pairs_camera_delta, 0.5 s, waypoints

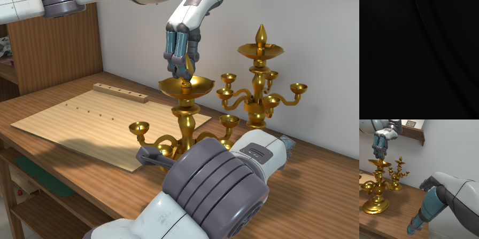R 105 108 675, 5 56 83, 64 -66 40, 119, tips 21 -14 152, 30 130 154, 6 130 155. L 14 -112 934, 1 91 41, 47 -37 80, 23, tips 23 -35 153, 34 -79 155, 9 -80 155. Base. Camera 664, -3 -91 -42

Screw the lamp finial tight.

R: position x=+0 y=+0 z=+0 rotation rx=-0.1 ry=+0.0 rz=+0.0 thumb thumb_x=+0 thumb_y=+0 thumb_z=+0 index index_x=+0 index_y=+0 index_z=+0 middle middle_x=+0 middle_y=+0 middle_z=+0 | L: position x=+1 y=-1 z=+0 rotation rx=-1.6 ry=-47.7 rz=-22.4 grip=+8 thumb thumb_x=+0 thumb_y=+5 thumb_z=+0 index index_x=-1 index_y=-5 index_z=+0 middle middle_x=+0 middle_y=-5 middle_z=+0 | base forward=+0 left=+0 turn_left=+0.0
